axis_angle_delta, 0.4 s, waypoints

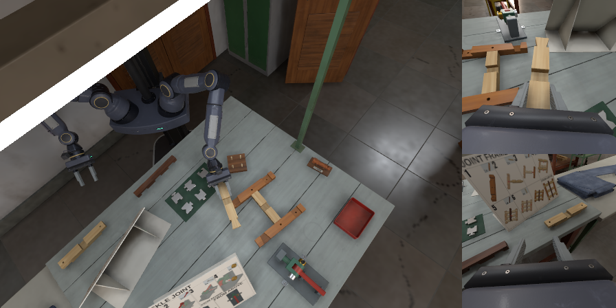R 508 -246 180, 79 21 -57, 26 -97 0, 56. L 649 405 119, 75 18 -63, 24 -97 1, 40. Base. Camera 1022 489 1251, -46 -2 -89, 11 99 -8

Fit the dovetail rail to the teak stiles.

right position: 0.0 0.0 0.0
left position: 7.7 8.5 -4.5; rotation: 0.01 -0.01 1.00 16.3; gripper: 0.0
base: 0.0 0.0 0.0
